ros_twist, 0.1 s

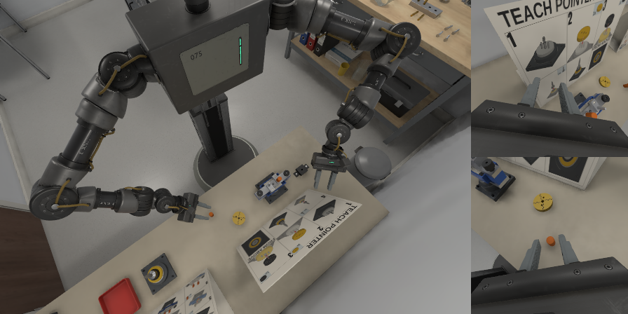R 408 -274 898, 42 51 -75, 77 -64 0, 36. L 581 153 1044, 54 -45 -71, -64 -77 0, 38. Base. Camera 617 -207 1837, -36 17 -92, 52 86 -4

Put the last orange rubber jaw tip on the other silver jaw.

right_twist: {linear: {x: -0.001, y: -0.004, z: 0.001}, angular: {x: 0.00, y: 0.00, z: 0.00}}
right_gripper: {position: 0.036}
left_twist: {linear: {x: 0.024, y: 0.022, z: 0.009}, angular: {x: -0.03, y: -0.03, z: -0.01}}
left_gripper: {position: 0.038}
cmd_vel: {linear: {x: 0.000, y: 0.000}, angular: {z: 0.00}}
